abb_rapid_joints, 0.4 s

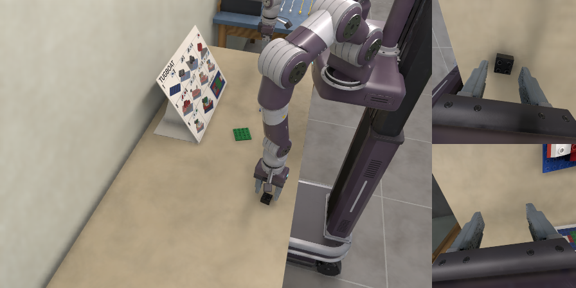R joints 32 44 33 95 1 8 -33, 352 -366 133, -1 1 -100, 0 100 1, 72. L joints 53 52 48 94 -1 -14 -154, 204 379 45, 0 -1 -100, 98 -19 0, 53. Torso joints 841. Base. Camera 195 1092 954, 18 -68 -71, -96 -27 2
T_ROB_R: MoveAbsJ [31.5,43.9,33.3,95.3,1.4,7.9,-33.1], vmax, fine, tool0;
T_ROB_R: g_MoveTo 72.5;
T_ROB_L: MoveAbsJ [53.1,52.1,48.3,94.2,-0.6,-14.2,-153.5], vmax, fine, tool0;
T_ROB_L: g_MoveTo 53.5;
Set_torso [841.1];
Set_base [0.0,0.0,0.0];

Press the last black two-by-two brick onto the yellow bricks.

T_ROB_L: MoveAbsJ [53.1,57.0,48.2,89.9,-0.5,-14.6,-153.6], vmax, fine, tool0;
T_ROB_L: g_MoveTo 19.4;
